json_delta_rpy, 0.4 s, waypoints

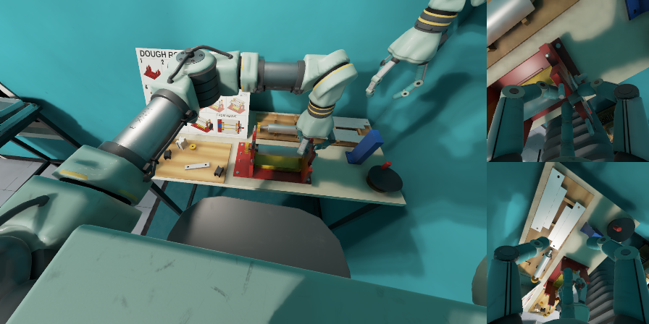R 622 -319 230, 0 0 -100, -100 -5 0, 66, tips 0 -41 147, 36 21 146, -36 20 146. L 467 -135 97, 2 -11 -99, 3 -99 11, 26, tips 0 25 133, 16 -11 132, -15 -10 131. Base. Camera 98 11 512, 56 10 -83, 18 -98 0

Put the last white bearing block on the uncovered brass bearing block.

{"right": {"position": {"x": 0.0, "y": 0.2, "z": 0.1}, "rotation": {"roll": -0.1, "pitch": 0.0, "yaw": 0.0}, "thumb": {"thumb_x": 0.0, "thumb_y": 0.8, "thumb_z": -0.5}, "index": {"index_x": 0.3, "index_y": 0.2, "index_z": 0.1}, "middle": {"middle_x": -0.4, "middle_y": 0.1, "middle_z": 0.0}}, "left": {"position": {"x": 0.1, "y": -0.3, "z": 7.0}, "grip": 0.26, "thumb": {"thumb_x": 0.0, "thumb_y": 3.7, "thumb_z": 0.0}, "index": {"index_x": 6.3, "index_y": -2.6, "index_z": 1.0}, "middle": {"middle_x": -7.0, "middle_y": -3.5, "middle_z": 1.0}}, "base": {"forward": 0.1, "left": 0.0, "turn_left": 0.0}}
